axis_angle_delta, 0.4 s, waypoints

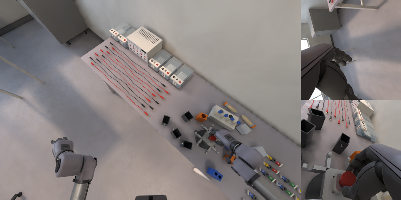R 246 -403 140, 0 0 -100, 95 32 0, 28, tips 14 26 124, 22 69 125, 5 68 125, -11 40 62, -27 38 56. L 189 449 262, -34 69 -63, -94 -21 27, 96, tips 15 12 123, 26 -105 124, 5 -106 125, -16 -106 122, -40 -102 103. Base. Camera 216 -2 916, 36 -1 -93, -3 -100 0

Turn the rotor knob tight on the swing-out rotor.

right position: 0.0 0.0 0.0; rotation: -0.02 0.00 -1.00 16.4; gripper: 1.1; thumb: 0.8 4.4 -2.2; index: -0.2 -2.5 -0.9; middle: 0.0 -2.5 -1.1; ring: 0.0 0.1 -0.5; little: 0.0 0.0 -0.3
left position: 0.0 0.0 0.0
base: 0.0 0.0 0.0
